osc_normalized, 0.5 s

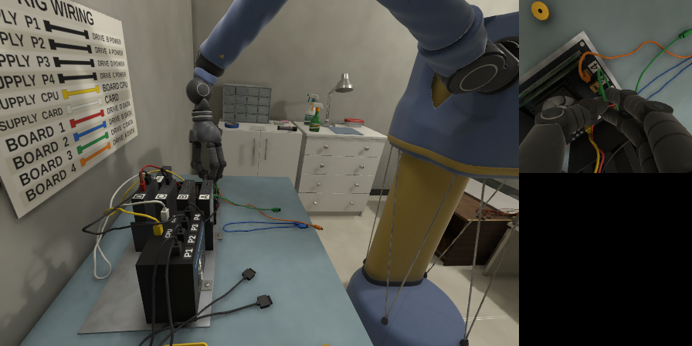R 115 -996 904, 24 11 -96, 55 80 23, 0, tips 0 -7 175, 15 7 178, -15 6 177. Base. Camera 787 -902 1231, -91 9 -41, 7 100 7

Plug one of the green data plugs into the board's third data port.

[0.000, 0.000, 0.000, 0.000, 0.000, 0.000, 1.00, 0.000, 0.000, 0.000, 0.000, 0.000, 0.000, 0.000, 0.000, 0.000, 0.000, 0.000, 0.000]
